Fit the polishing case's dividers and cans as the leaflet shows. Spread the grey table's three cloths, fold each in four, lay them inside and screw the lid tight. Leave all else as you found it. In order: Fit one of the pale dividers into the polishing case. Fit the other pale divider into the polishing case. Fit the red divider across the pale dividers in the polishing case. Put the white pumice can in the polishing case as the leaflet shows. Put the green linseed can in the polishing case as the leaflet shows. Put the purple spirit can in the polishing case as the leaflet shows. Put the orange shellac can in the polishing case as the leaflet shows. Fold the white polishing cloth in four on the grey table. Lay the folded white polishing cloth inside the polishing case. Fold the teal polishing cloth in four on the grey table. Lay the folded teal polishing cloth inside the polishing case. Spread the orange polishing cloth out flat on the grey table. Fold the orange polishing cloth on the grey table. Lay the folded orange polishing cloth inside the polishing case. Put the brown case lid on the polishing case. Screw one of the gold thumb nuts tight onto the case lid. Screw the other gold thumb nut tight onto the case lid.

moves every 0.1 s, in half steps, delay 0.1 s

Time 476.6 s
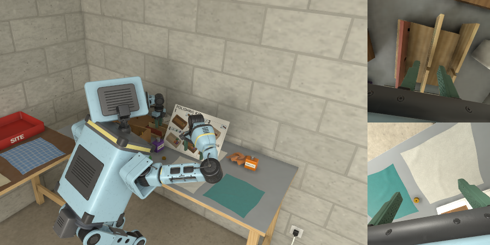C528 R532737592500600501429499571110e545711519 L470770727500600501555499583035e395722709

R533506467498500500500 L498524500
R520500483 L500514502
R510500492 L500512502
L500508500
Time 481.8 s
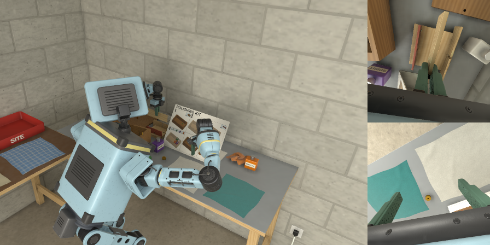C528 R538738585500600500429500571110e544714514 L467744724500600501555499584006e395711707

L479490479500484500500
L473488471500478500500
L469486467500472500500e460482501
L467488465500468500500e460476499
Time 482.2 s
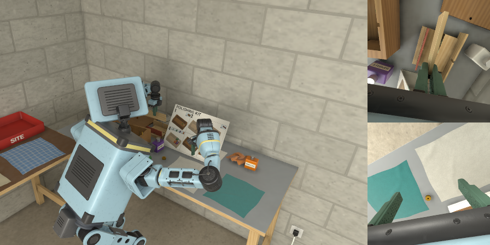C528 R538738585500600500429500571110e544714514 L462742719500600501542499591006e388709707

L467490465500466500500e462482499
L471496467498466500500e468488499
L475498471498466500500e470494499
L475498471500466500500
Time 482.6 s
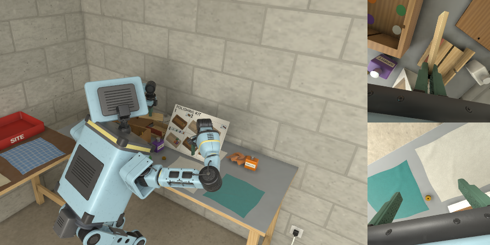C528 R538738585500600500429500571110e544714514 L455741712500600501517499598006e380706707

L475498471500466500500
L475500471500464500500
L475500473498466500500
L475500473498466500500
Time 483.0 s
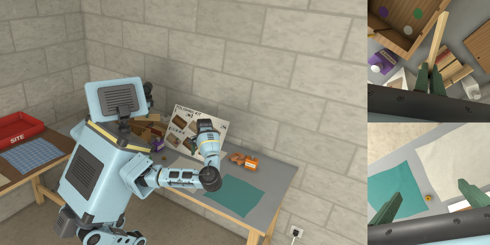C528 R538738585500600500429500571110e544714514 L449740705500600501488499599006e374706707

L477500471500466500500
L477498471500466500500
L475498471500466500500
L475500473500466500500
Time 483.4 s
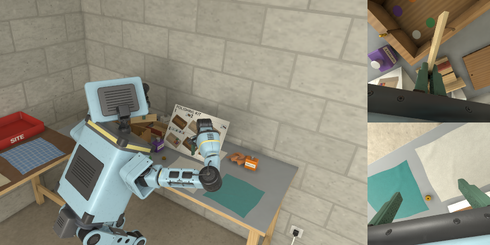C528 R538738585500600500429500571110e544714514 L444740699500600501465499594006e369706707

L477500473498466500500
L477500471498466500500
L475500471500466500500
L475500471500466500500
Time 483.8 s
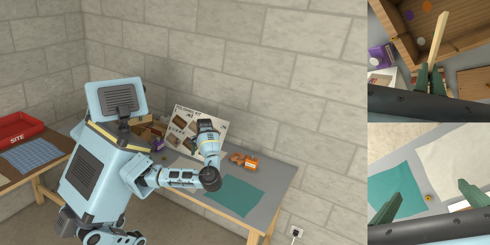C528 R538738585500600500429500571110e544714514 L439741693500600501442500581006e365706706

L475498471500464500500
L477500473500466500500
L477502473498468500500
L479504473498468500500
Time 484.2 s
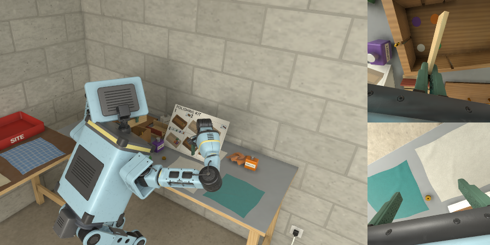C528 R538738585500600500429500571110e544714514 L433741687500600501423500563006e360706705

L487508476500472500500
L493514478500476500500
L496518482500480500500
L500522484500486500500
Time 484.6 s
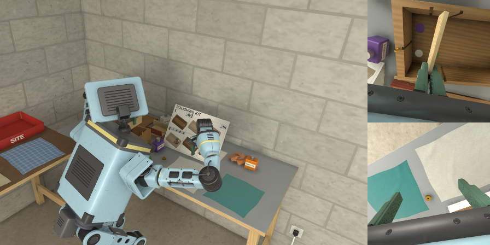C528 R538738585500600500429500571110e544714514 L430743682500600501411500546006e359706705

L502520486498490500500
L502514490498492500500e502494498
L502508496500494500500e500492498
L500502498e502500500
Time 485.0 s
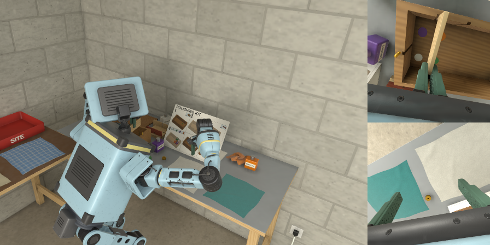C528 R538738585500600500429500571110e544714514 L431747679500600500408500539006e359705705

Le502502500
L500500500
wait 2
L500502500
hold
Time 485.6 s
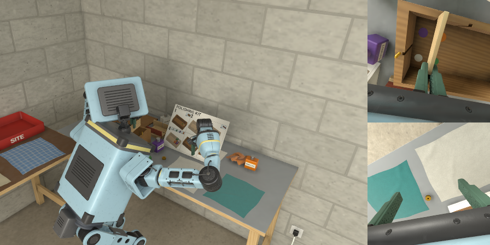C528 R538738585500600500429500571110e544714514 L431747679500600500408500538006e359705705

L498504500
L498504500
L498504500
L498506500
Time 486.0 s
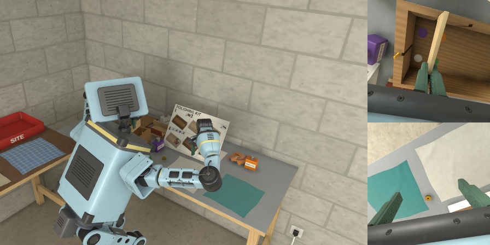C528 R538738585500600500429500571110e544714514 L430748679500600500408500539006e359706705

L498508500
L500508500
L500506500
L500508500
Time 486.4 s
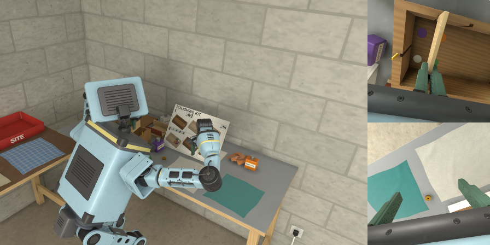C528 R538738585500600500429500571110e544714514 L430749679500600500408500539006e359707706

L500508500
L500508500
L500508500
L500506500
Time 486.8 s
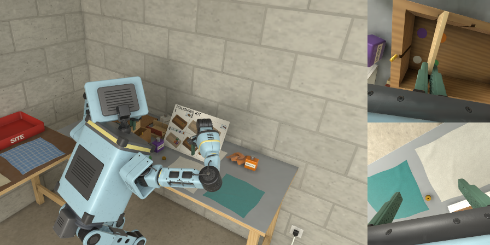C528 R538738585500600500429500571110e544714514 L430751679500600500408500539006e358708706

hold
hold
hold
L500506500
L500514500
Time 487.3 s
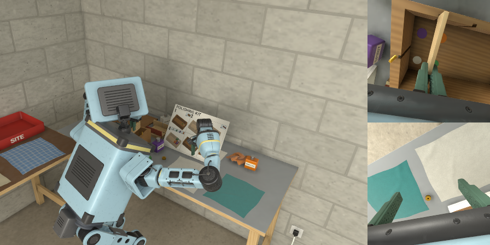C528 R538738585500600500429500571110e544714514 L430752679500600500408500539006e358708706

L500524500
L500528500
L500530500
L500532500
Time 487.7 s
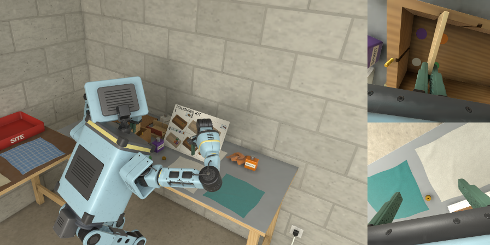C528 R538738585500600500429500571110e544714514 L430757679500600500408500539006e358711707

L500532500
L500532500
L500532500
L500532500e500504500
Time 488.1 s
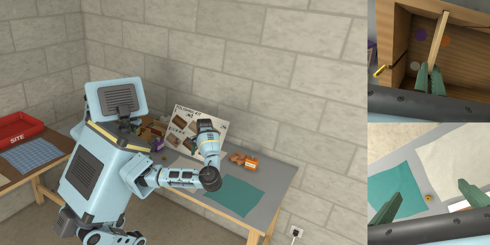C528 R538738585500600500429500571110e544714514 L430764679500600500408500539006e358714707

L500530500
L500528500500500500500
L500524500
L500518500
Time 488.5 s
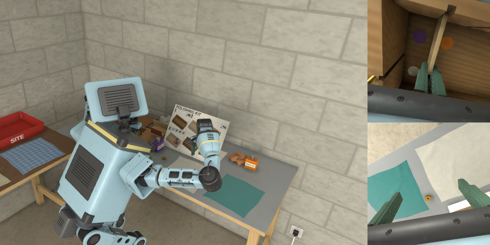C528 R538738585500600500429500571110e544714514 L430771679500600500408500539006e358715708

L500512500
L500508502
L500508500
L500508500
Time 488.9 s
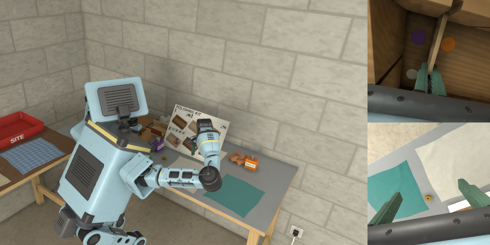C528 R538738585500600500429500571110e544714514 L430774679500600500408500539006e358716708

L500506500
L500504500
hold
hold
L500504500500500500510
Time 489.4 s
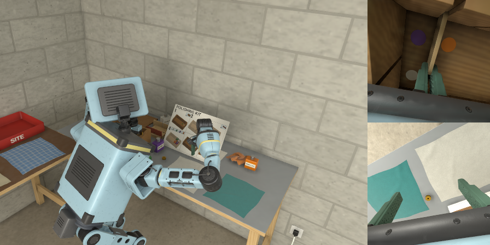C528 R538738585500600500429500571110e544714514 L430774679500600500408500539006e358717708

L500504500500500500503
L500502500500500500507
L500498500
L500496500500500500519
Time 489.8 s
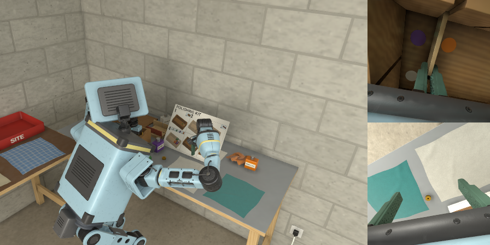C528 R538738585500600500429500571110e544714514 L430775679500600500408500539019e358717708

hold
hold
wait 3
L500490500
L500480500500500500503
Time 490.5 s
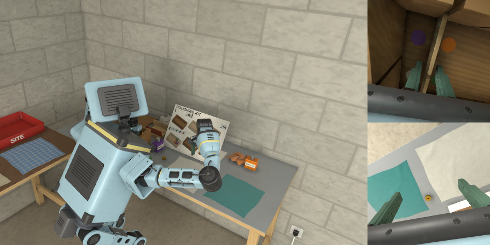C528 R538738585500600500429500571110e544714514 L430774679500600500408500539026e358716708

L500466500
L500452500500500500503
L500440500
L500432500
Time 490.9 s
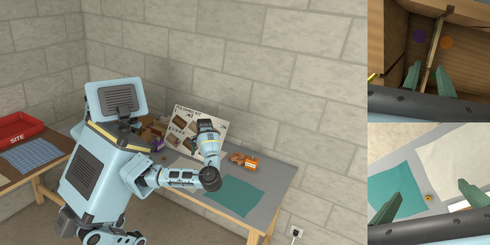C528 R538738585500600500429500571110e544714514 L430765679500600500408500538031e358713707

L502432506500504500500e500468492
L502438514500510500503
L503450528500516500500
L509460538500522500500
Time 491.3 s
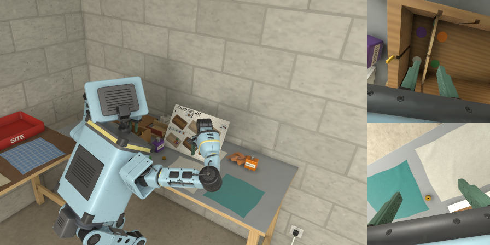C528 R538738585500600500429500571110e544714514 L430751681500600500410500543034e358708706

L515472546500528500500
L519484549500532502500
L525496545500534502500
L529502539500534500500
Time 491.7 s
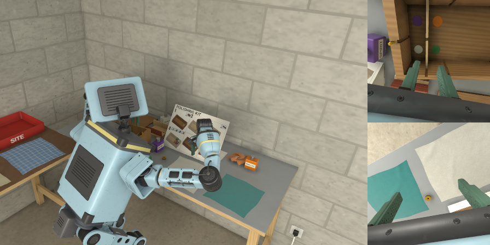C528 R538738585500600500429500571110e544714514 L435746692500600499424500565034e361708706

L531504537502534500500
L531504535502534500500
L533506535500534500500e526496503
L533506535500534498500
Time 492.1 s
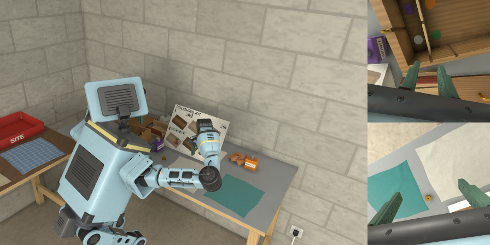C528 R538738585500600500429500571110e544714514 L441746699499600500440500580034e367708708

L531504535502534498500
L531506535502534500500
L531506535500534500500
L533506537500536500500
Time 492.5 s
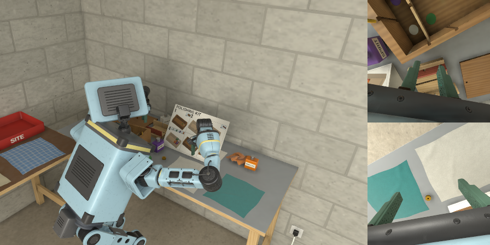C528 R538738585500600500429500571110e544714514 L448748707500600500463500593034e374709708

L533506535500536500500
L531506535500534500500
L531506535500534500500
L531504535502534500500
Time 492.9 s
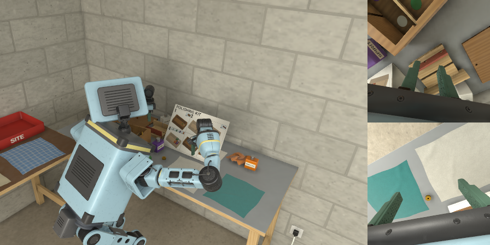C528 R538738585500600500429500571110e544714514 L455749715499600500489500599034e382711709

L531506535502534498500e532496497
L531506535500534498500
L531504535500534500500
L533506535500534500500
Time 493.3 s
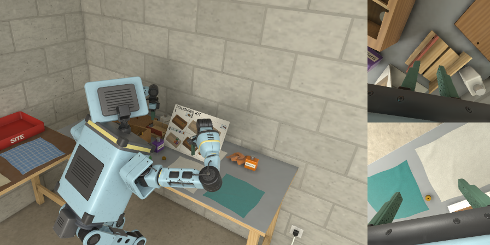C528 R538738585500600500429500571110e544714514 L462750723500600500515500599034e390711708

L533506535502536500500
L531506535502534500500
L531508535500532498500
L529510531500530498500
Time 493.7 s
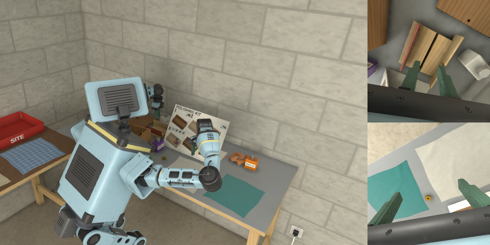C528 R538738585500600500429500571110e544714514 L470751730500600500541500591034e399712706

L525518527502522500500
L521522523502516500500
L518528518
L514534514500502500500
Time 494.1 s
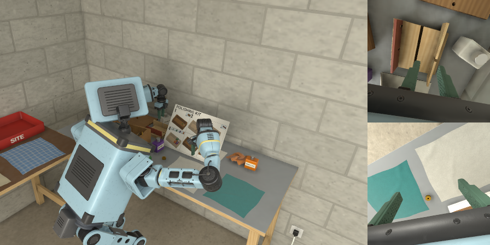C528 R538738585500600500429500571110e544714514 L475755736500600501554499584034e407715704

L510534512
L508532508
L506530504e506510500
L504530504e500508502
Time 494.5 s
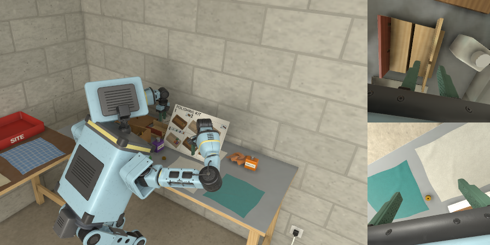C528 R538738585500600500429500571110e544714514 L477763738500600501555500584034e409718704

L502528502e498510502
L500528500
L500526500
L500526500
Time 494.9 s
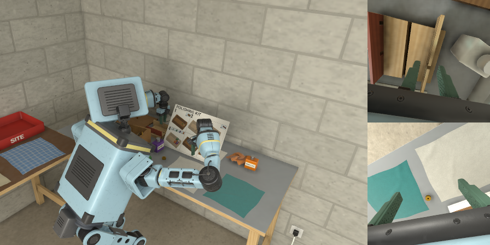C528 R538738585500600500429500571110e544714514 L478769739500600501555499584034e409721704

L500524500
L500522500
L500518500
L500512500
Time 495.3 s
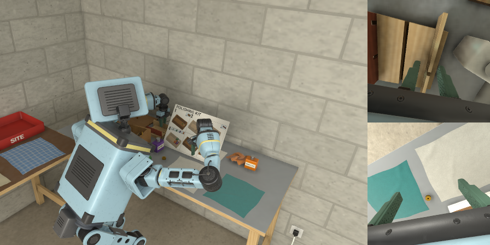C528 R538738585500600500429500571110e544714514 L478774739500600501555500584034e408723705

hold
hold
hold
L500500500500500500466
hold
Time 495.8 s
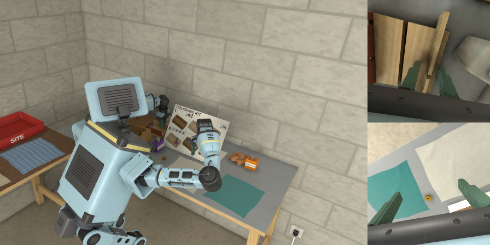C528 R538738585500600500429500571110e544714514 L478775739500600501555499584034e408724705

hold
hold
hold
hold
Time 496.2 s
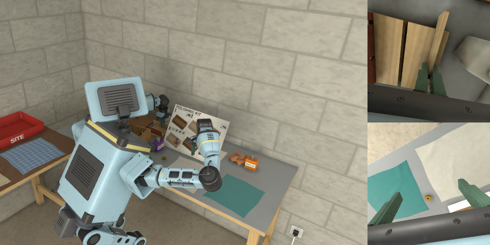C528 R538738585500600500429500571110e544714514 L478775739500600501555499584006e408724705

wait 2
L500496500
L500492500
L500484500
L500478500
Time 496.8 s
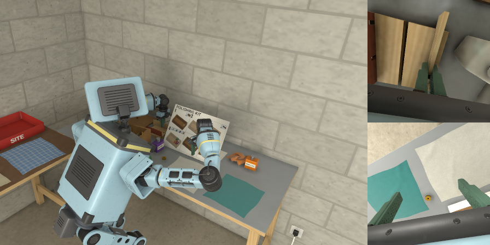C528 R538738585500600500429500571110e544714514 L478773739500600501555499584006e408723705

L500474500
L500470500
L498464498
L496460496
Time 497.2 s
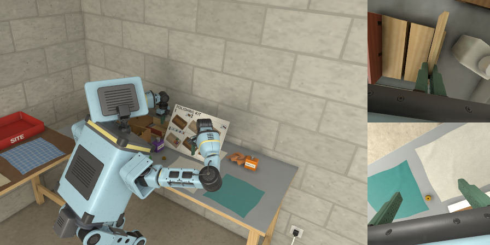C528 R538738585500600500429500571110e544714514 L477767739500600501555499584006e409720704

Re500500502 L494454492e492472498
L490448490
L486444486
L480442481500498500500
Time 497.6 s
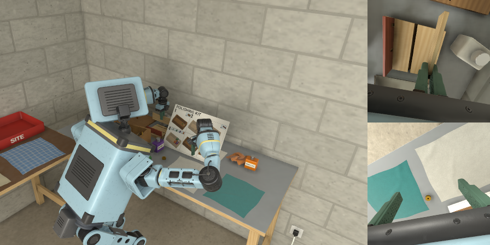C528 R538738585500600500429500571110e544714514 L475756736500600501555499584006e406714704

L475446477500492500500
L469456471500486500500
L461468467498478500500
L455476461498472500500e442484510
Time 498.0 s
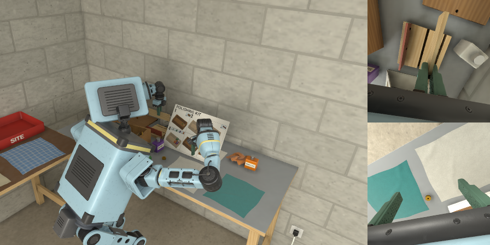C528 R538738585500600500429500571110e544714514 L469746730500600501545499589006e397710706

L451482459500468500500
L451484457500466500500
L453488459498464502500
L455490463498466502500
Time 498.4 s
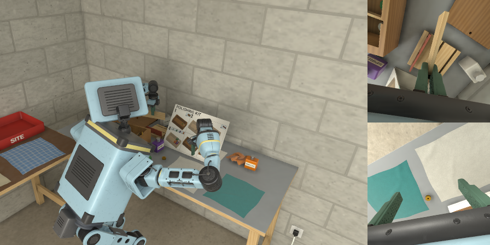C528 R538738585500600500429500571110e544714514 L458742721500600501521499598006e384708708

L457494465500466500500
L459498467500466500500e456498501
L461500471498466500500e458498499
L463500471498464500500e458496497
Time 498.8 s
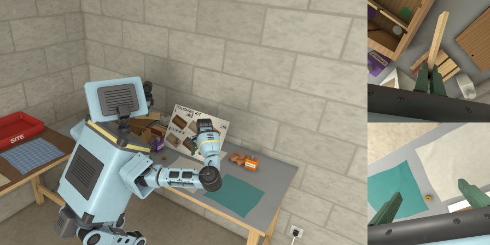C528 R538738585500600500429500571110e544714514 L448742713500600501495499600006e374708708

L463502471500464500500
L463500471500466500500
L463500471498466500500
L463500471498466500500
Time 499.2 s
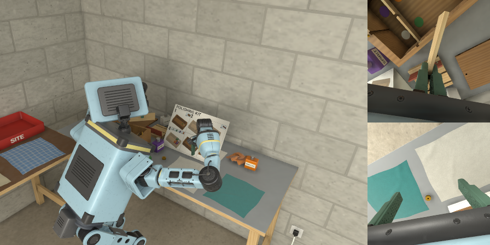C528 R538738585500600500429500571110e544714514 L440742707500600500469500595006e365708707

L463502471500466502500
L463500471500466502500
L461500471500466500500
L461500471500466500500
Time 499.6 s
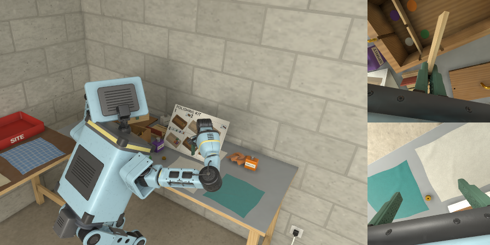C528 R538738585500600500429500571110e544714514 L432742701500600501445499584006e358709706

L463500471498466500500
L463502471498466500500
L463502471500466500500e466502489
L463500471500466500500e468498487
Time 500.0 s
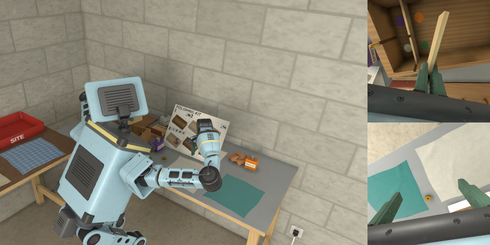C528 R538738585500600500429500571110e544714514 L423743694500600500425500566006e350711704

L467504471498468500500
L473508473498472500500
L481512475500476500500
L489514478500478500500
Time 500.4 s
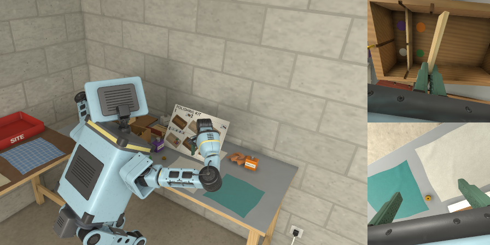C528 R538738585500600500429500571110e544714514 L417744688500600500412500548006e344712702

L492516482500484500500
L496514486500488500500
L498508492500492500500
L498504496
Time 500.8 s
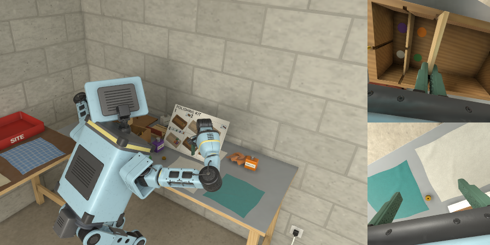C528 R538738585500600500429500571110e544714514 L416747685500600500408500539006e343713702

hold
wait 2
L502502500
hold
L500504500
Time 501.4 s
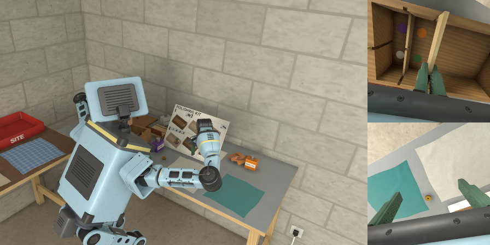C528 R538738585500600500429500571110e544714514 L416748685500600500408500539006e343713702

L500504500500498500500
L502506500
L502506500
hold
